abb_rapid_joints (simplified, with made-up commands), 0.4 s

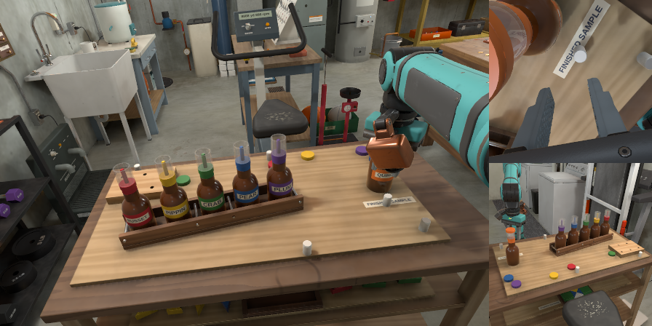R joints 0 -8 105 0 83 -147, 578 4 126, 0 0 -100, -54 -84 0, 35. Camera -32 201 553, 81 18 -56, 15 -98 -8
MoveAbsJ [-0.3,-7.6,104.8,0.3,82.8,-146.7], v10, fine, tool0;
g_MoveTo 35.4;

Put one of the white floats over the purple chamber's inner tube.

MoveAbsJ [2.0,-7.1,109.7,-0.2,77.4,-157.9], v150, fine, tool0;
